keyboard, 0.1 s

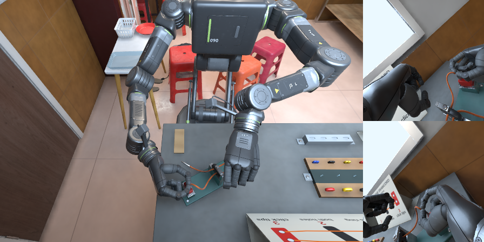R 17 519 164, 97 14 -22, -22 -3 -98, 0, tips 18 38 107, 23 51 108, 6 45 63, -10 43 56, -22 42 51. L 105 479 164, -13 88 -46, 29 48 83, 6, tips 17 -32 107, 18 -62 108, 6 -43 74, -10 -40 66, -21 -39 60. Base. Camera 593, -2 80 60, 100 2 0

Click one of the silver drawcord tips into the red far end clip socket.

R> z2 thumb 0 -3 1 index 0 5 1 middle 0 -1 2 ring 0 0 3 little 0 0 1
